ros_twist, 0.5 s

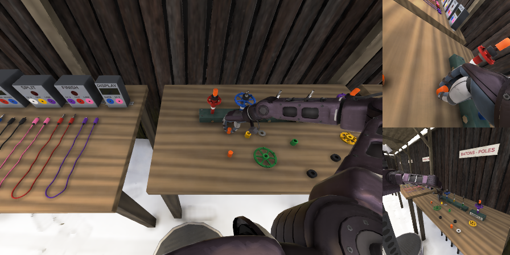R 452 -316 23, 0 0 -100, 81 59 0, 10, tips 12 27 105, 20 49 106, 5 51 105, -8 33 54, -18 33 49. Base. Camera 122 -28 557, 58 -20 -79, -33 -95 0

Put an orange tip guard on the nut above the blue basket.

twist: {linear: {x: 0.000, y: 0.000, z: 0.032}, angular: {x: 0.00, y: 0.00, z: 0.00}}
gripper: {position: 0.000}
thumb: {thumb_x: 0.000, thumb_y: 0.000, thumb_z: 0.000}
index: {index_x: -0.001, index_y: -0.002, index_z: -0.002}
middle: {middle_x: -0.001, middle_y: -0.002, middle_z: -0.001}
ring: {ring_x: 0.000, ring_y: 0.000, ring_z: -0.003}
little: {little_x: 0.001, little_y: 0.001, little_z: -0.006}
cmd_vel: {linear: {x: 0.000, y: 0.000}, angular: {z: 0.000}}
